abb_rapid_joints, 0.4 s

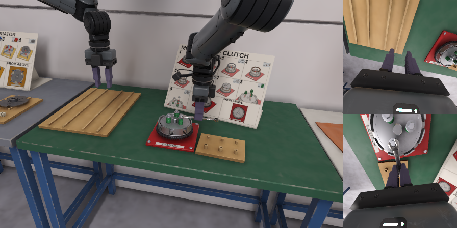R joints -35 0 -21 99 27 -63 81, 168 -144 100, 0 0 -100, 100 2 0, 10. L joints 7 51 -65 115 -53 -57 -54, 180 212 177, 0 0 -100, 8 -100 0, 32. Torso joints 756. Base. Camera -579 -187 488, 87 17 -46, 20 -98 3
T_ROB_R: MoveAbsJ [-34.7,-0.2,-20.7,99.0,27.4,-63.2,81.1], vmax, fine, tool0;
T_ROB_R: g_MoveTo 9.9;
T_ROB_L: MoveAbsJ [7.2,50.9,-64.8,114.6,-53.4,-56.9,-54.3], vmax, fine, tool0;
T_ROB_L: g_MoveTo 31.8;
Set_torso [756.2];
Set_base [0.0,0.0,0.0];

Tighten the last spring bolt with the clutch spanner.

T_ROB_R: MoveAbsJ [-39.9,-8.2,-16.1,99.6,31.9,-57.8,97.9], vmax, fine, tool0;
T_ROB_R: g_MoveTo 0.0;
T_ROB_L: MoveAbsJ [7.2,50.9,-64.9,114.4,-53.1,-56.9,-54.6], vmax, fine, tool0;
Set_torso [757.2];
Set_base [-0.1,0.1,0.0];
